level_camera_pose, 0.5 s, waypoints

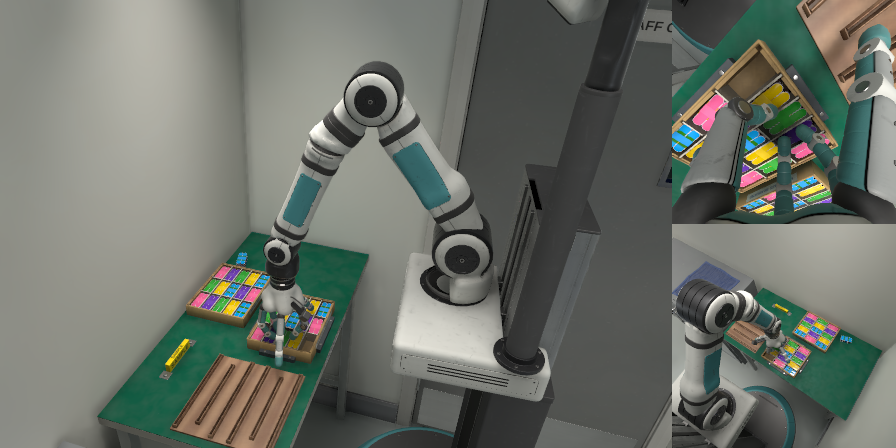R -93 879 951, 0 100 -2, -95 1 30, 34, tips 0 -25 147, 106 -34 135, 14 20 148, -15 21 146, -106 -34 135. Base. Camera 917, 2 51 86, 100 -4 0
R477720488500600498405501530034t500500500i500500500m500500500r500500500l500500500 B500500500

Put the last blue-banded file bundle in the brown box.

R476716489500600498405500530039t500497500i507497495m503504499r498502500l494498495 B500501500
